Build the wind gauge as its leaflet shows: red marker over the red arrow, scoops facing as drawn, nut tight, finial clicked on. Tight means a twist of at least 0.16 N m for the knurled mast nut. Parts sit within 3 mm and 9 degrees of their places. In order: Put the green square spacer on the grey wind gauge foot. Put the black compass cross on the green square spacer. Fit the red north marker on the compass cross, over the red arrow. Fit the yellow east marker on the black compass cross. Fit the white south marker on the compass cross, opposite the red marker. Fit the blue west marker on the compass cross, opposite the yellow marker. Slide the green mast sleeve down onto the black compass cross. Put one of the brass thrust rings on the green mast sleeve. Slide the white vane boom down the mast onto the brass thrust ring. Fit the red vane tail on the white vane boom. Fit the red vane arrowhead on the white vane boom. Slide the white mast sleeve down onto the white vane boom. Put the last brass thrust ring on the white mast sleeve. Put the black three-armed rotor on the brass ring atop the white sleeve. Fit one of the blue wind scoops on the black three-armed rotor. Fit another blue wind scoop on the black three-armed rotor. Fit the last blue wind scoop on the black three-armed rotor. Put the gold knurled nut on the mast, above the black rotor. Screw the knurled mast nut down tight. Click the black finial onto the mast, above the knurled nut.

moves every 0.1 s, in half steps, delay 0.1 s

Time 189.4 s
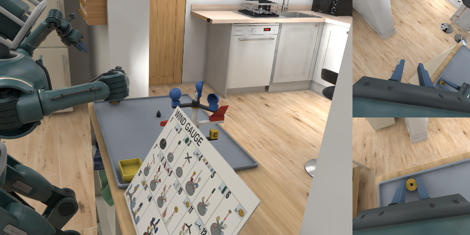C524 R432647621482574565596500527027e451592512 L393600658541574553580499440034e319606656

R529452444498508501500
R539446432498510501500
R546442424500510500500e517452418
R552442418500512500500
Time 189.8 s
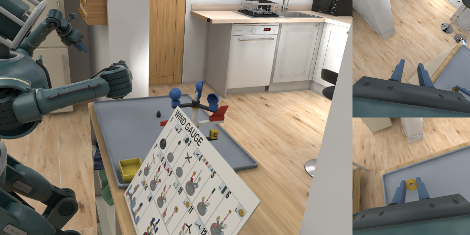C524 R439636608486574566598500521027e455584500 L393600658541574553580499440034e319606656

R554442418500514500500
R554442418500516500500
R554442418498516501500
R554442418498516501500
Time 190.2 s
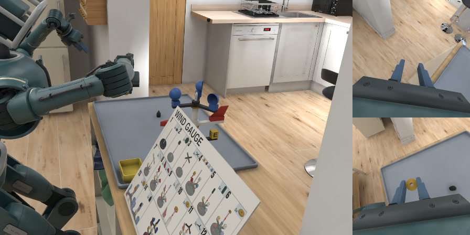C524 R451624590494574567600500509027e457575481 L393600658541574553580499440034e319606656

R556442417500518500500
R556444420500518500500
R556442420500518500500
R557444419500518500500e477486430
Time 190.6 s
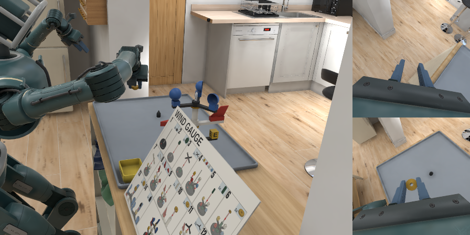C524 R463611572502574568600500496027e455572462 L393600658541574553580499440034e319606656

R560446416498520501500e475488434
R564450419498520501500e478496442
R568454421500518500500e480500448
R573460420500518500500e480502455
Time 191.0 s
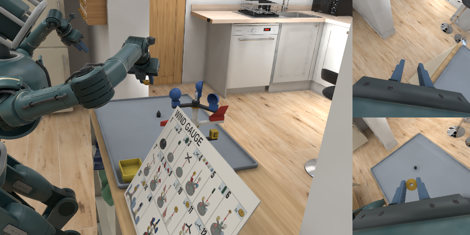C524 R476599555512574567598501482027e450570448 L393599658541574553580499440034e319606656

R577464422500518500500
R579468425500518500500
R582474426499518498500
R585480426499516498500
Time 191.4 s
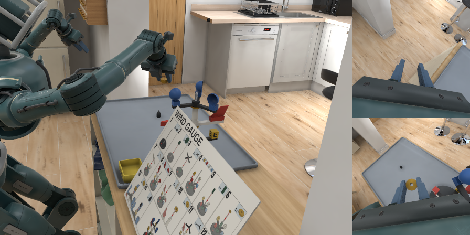C524 R493592538520574565595501469027e446571439 L393600658541574553580499440034e319606656

R589482428500516500500
R585486433500514500500
R580486437499512498500e504496509
R567488449499508498500
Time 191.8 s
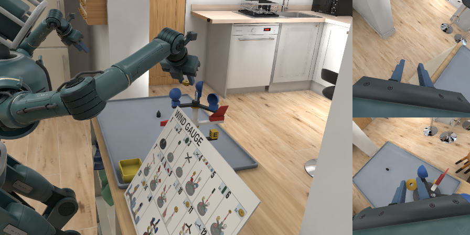C524 R512588522527574562591501459027e446573438 L393600658541574553580499440034e319606656

R547490463500506500500
R527496480500504500500
R510498493
R502500499
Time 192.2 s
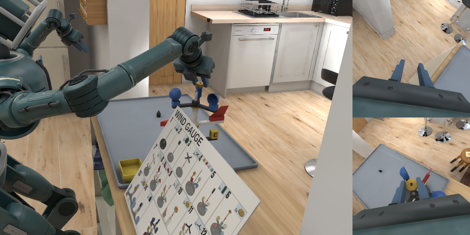C524 R521587515530574561590501455027e447572440 L393600658541574553580499440034e319606656

hold
hold
R493500493
R485502483
R486502481
